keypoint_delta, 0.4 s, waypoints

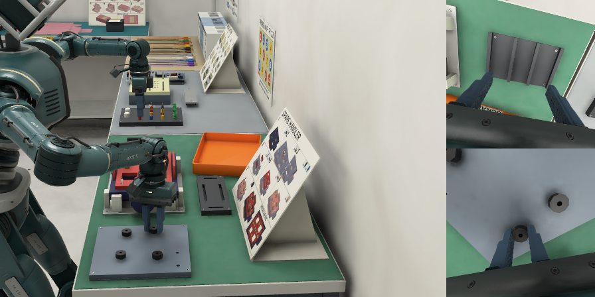R -164 746 1458, 0 100 0, -97 0 25, 23. L -271 625 2102, 1 100 0, -7 0 100, 86. Base. Camera 763, 1 34 94, 100 -2 0

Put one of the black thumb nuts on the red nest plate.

R500488500478500506522500494 B500500500
